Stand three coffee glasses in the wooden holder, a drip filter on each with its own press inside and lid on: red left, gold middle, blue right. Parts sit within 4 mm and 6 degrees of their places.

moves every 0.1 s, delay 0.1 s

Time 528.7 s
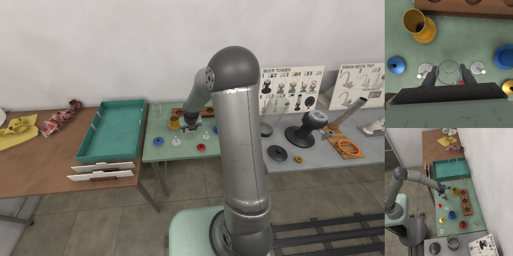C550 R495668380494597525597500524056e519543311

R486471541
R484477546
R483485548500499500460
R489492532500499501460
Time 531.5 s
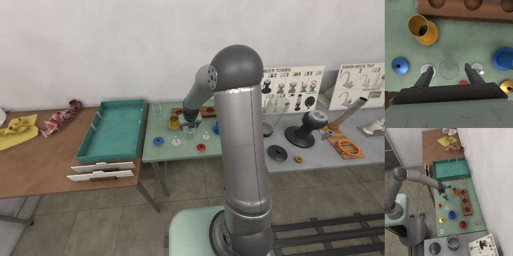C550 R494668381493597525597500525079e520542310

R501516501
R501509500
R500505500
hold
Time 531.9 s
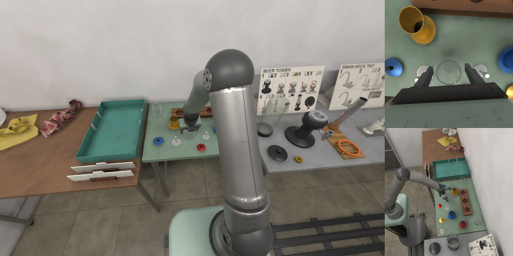C550 R495674381493597525597500525079e518546314

hold
R500500500500500500469
hold
hold
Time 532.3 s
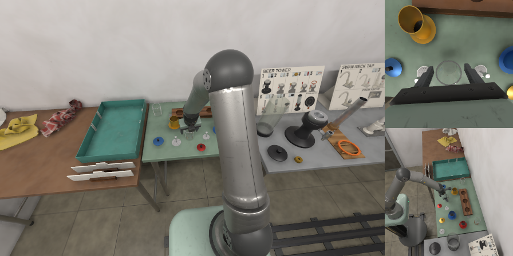C550 R495674381493597525597500525061e518546314

hold
hold
R500500500500500500492
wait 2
R500492500500500500490
R499484502
R496477511
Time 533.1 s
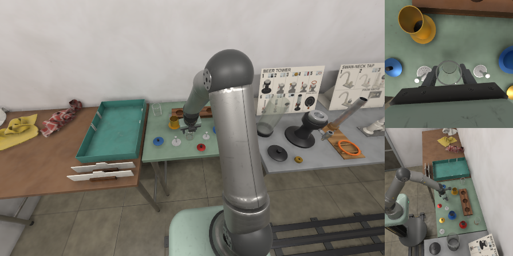C550 R495673381493597525597500525055e518545313

R492473523
R489471533
R486473538
R485476542
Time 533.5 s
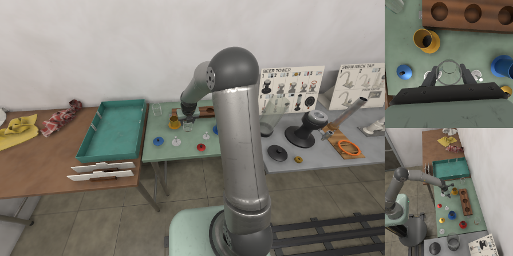C550 R491662390493597525597500525055e519544313

R484479544
R484483545501500500500
R484489546
R484499545
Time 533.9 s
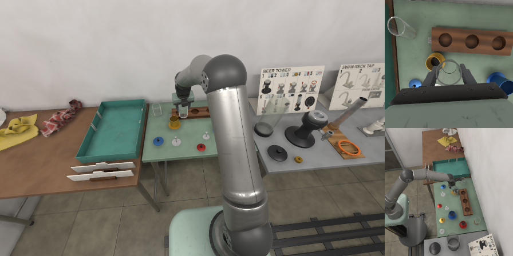C550 R484652409494597524597500525055e516552320

R485510542
R489519532
R494524519
R497520509
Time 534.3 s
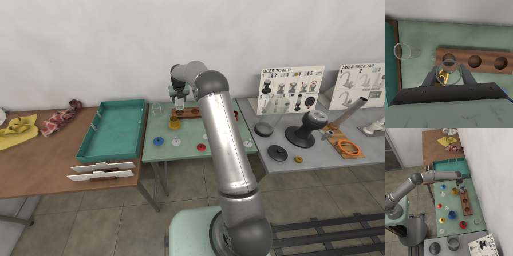C550 R478656426494597524597500525055e512567332

R499515503
R500509501
R500505500
R500503500
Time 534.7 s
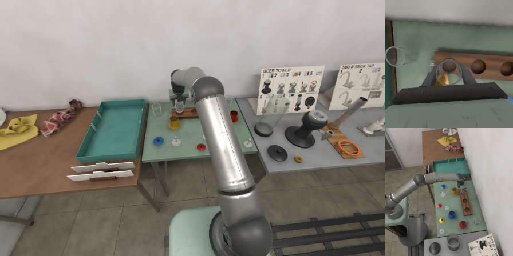C550 R477663429494597525597500525055e511572335

hold
hold
hold
R499506499
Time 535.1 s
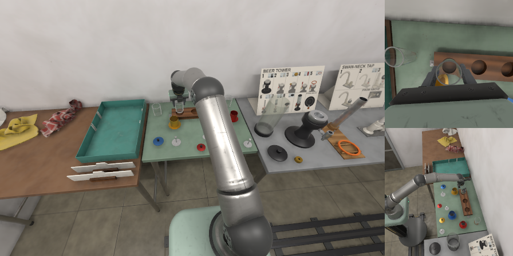C550 R477664429494597525597500525055e511573336

R499512499
R499516499
R500516500
R500513500
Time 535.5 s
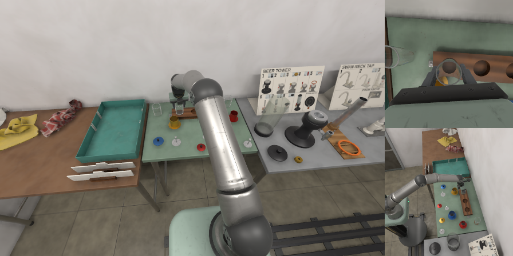C550 R477669429494597525597500525055e510575336

R500507500
R500502500
hold
hold
R500501500500500500515
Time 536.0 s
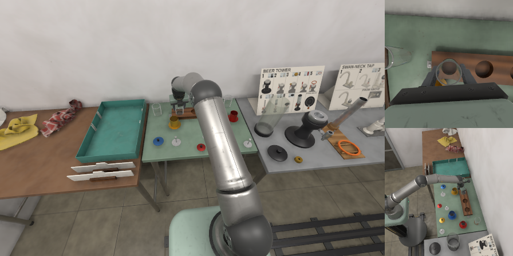C550 R477672429493597525597500525055e510577337

hold
hold
hold
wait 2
R500490500
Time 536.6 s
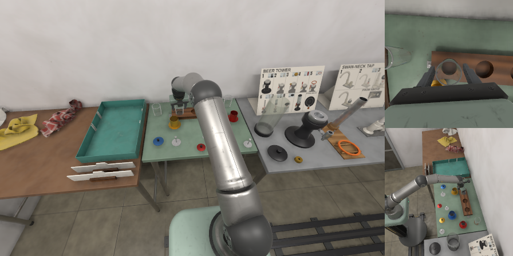C550 R477672429493597525597500525070e510577337

R500480500
R500467500
R498461500500499500503
R491465501
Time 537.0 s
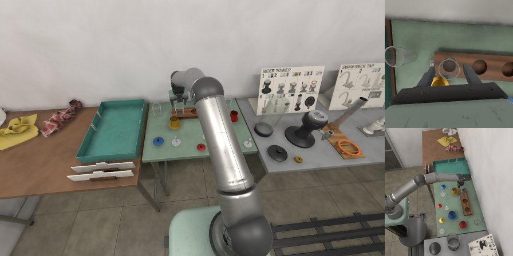C550 R477662429493596525597500525070e510573335

R481478501501499500504
R466490503502497500500
R454498504503495501503
R447504504504495501500
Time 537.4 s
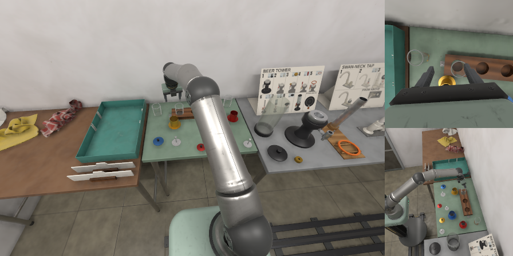C550 R466653430492596527596500529078e507572334

R448508504505495501500
R455510504504495502500
R464511503503496502500
R475510502
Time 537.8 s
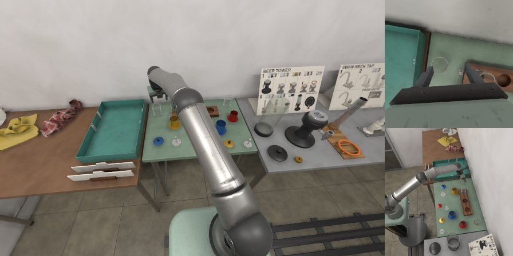C550 R445657431488594532593500536078e496582335

R484509501501499500500
R492508501501499500500
R497505501
R499503500
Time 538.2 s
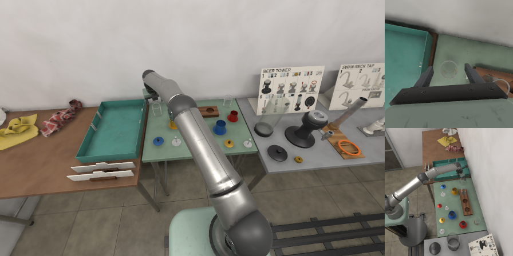C550 R439660431487593533593500537078e492589335

hold
R500500500
hold
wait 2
R500506500
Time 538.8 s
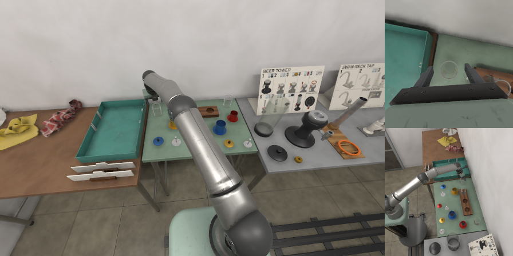C550 R438661432487593533593500537078e492589335

R500513500
R500520500
R500523499
R499521499
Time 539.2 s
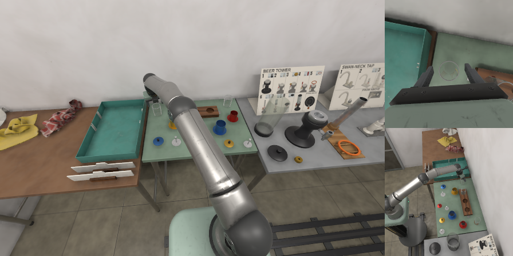C550 R439666432487593533593500537078e491591336

R500516500
R500509501
R500505500
hold
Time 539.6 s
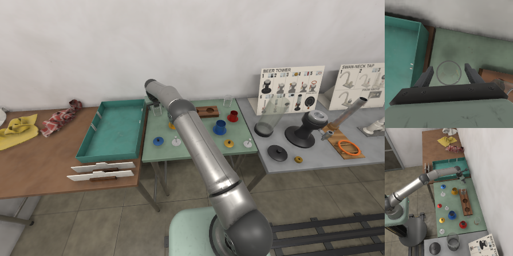C550 R438673432487593533593500537078e491595337

hold
R500500500500500500469
hold
hold
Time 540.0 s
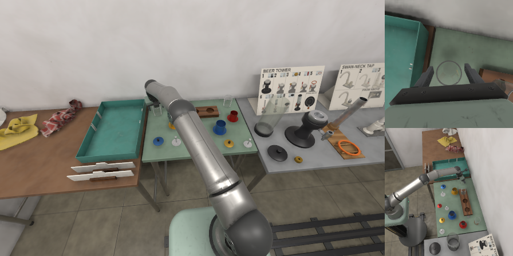C550 R438674431487593533593500537064e491595337

hold
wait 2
R500491500500500500490
R502479500
R509464500500501500500
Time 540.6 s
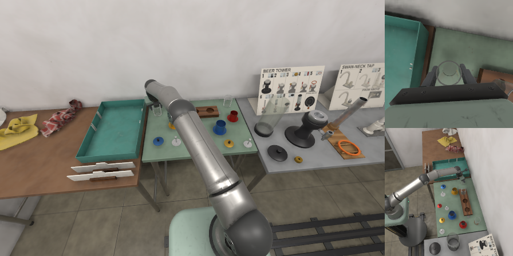C550 R438672431487593533593500537055e491594336

R517456500500503500500
R529456500500504500500
R538463501500504500500
R546471501500504500500
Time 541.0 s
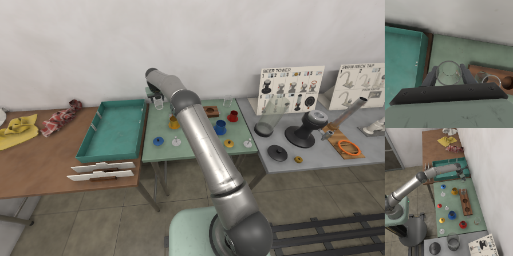C550 R446655431488593534594500534055e496581334

R550477500500505500500
R552484500500505500500
R554491501499505500500
R555498501499505500500
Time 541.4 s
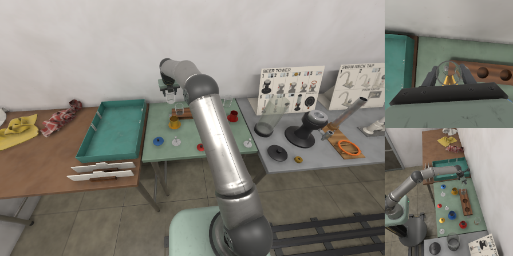C550 R467645432490593535596500527055e507567331

R554504501500505500500
R551513500500505500500
R548521501500504500500
R538527501500503499500
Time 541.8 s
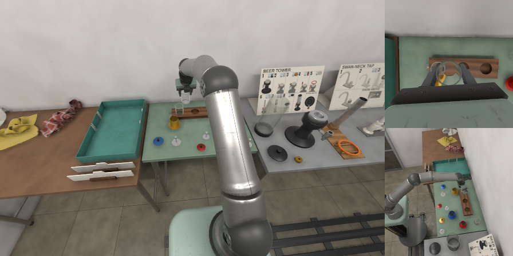C550 R491647432493593535598500520055e518561330

R526531500500503499500
R513527500
R507520500500501500500
R503512500
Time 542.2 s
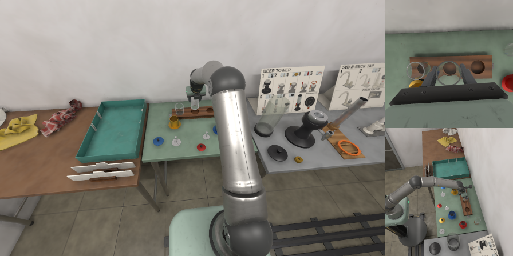C550 R503659432495593535599500516055e523564332

R501507500
R500503500
hold
hold
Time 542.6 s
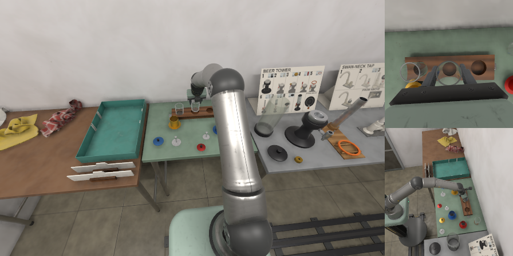C550 R504663433495593535599500515055e523565334

hold
R499506499
R499512499
R499516499
R500516500
